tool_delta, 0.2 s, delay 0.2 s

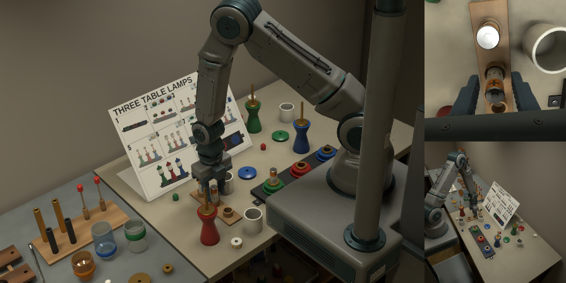R -74 1067 1260, 0 100 0, 79 0 61, 41. Base. Camera 1899, -4 57 82, 100 7 0

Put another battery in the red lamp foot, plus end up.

R500500500500500500473 B500500500
